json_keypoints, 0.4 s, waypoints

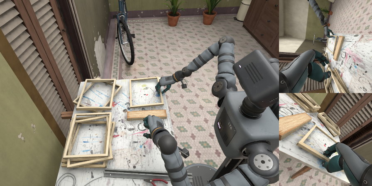R 317 -435 19, 19 -7 -98, 98 -7 19, 8, tips 16 41 122, 24 63 126, 6 64 127, -10 43 56, -22 42 51. L 446 -22 205, 52 -30 -80, 35 93 -12, 24, tips 15 -27 125, 23 -66 125, 6 -66 125, -10 -41 66, -22 -39 59. Camera 481 420 896, -1 -70 -72, -100 4 -2
{"right": {"points": [294.5, -427.6, 137.0, 303.8, -434.4, 16.8, 330.7, -436.5, 22.1], "thumb": [15.6, 40.9, 122.2], "index": [23.9, 63.0, 126.3], "middle": [6.4, 63.9, 126.7], "ring": [-10.2, 42.9, 56.0], "little": [-21.9, 42.0, 50.6]}, "left": {"points": [382.9, 13.7, 301.0, 453.2, -1.9, 202.5, 437.9, -42.8, 207.9], "thumb": [15.4, -27.1, 124.8], "index": [23.5, -66.2, 125.1], "middle": [6.2, -65.9, 124.9], "ring": [-9.9, -40.7, 65.8], "little": [-21.5, -38.7, 59.5]}}

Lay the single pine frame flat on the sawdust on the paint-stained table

{"right": {"points": [281.9, -419.8, 171.6, 293.4, -429.2, 49.2, 346.6, -429.5, 67.1], "thumb": [15.5, 21.5, 124.2], "index": [23.3, 75.9, 125.2], "middle": [6.4, 76.8, 125.7], "ring": [-10.2, 42.3, 59.6], "little": [-21.4, 40.4, 53.7]}, "left": {"points": [382.2, 13.9, 301.3, 452.6, -1.7, 202.8, 437.2, -42.8, 208.3], "thumb": [15.2, -26.9, 125.0], "index": [23.5, -66.3, 125.0], "middle": [6.5, -65.4, 125.0], "ring": [-9.9, -40.7, 65.3], "little": [-21.3, -38.7, 59.4]}}
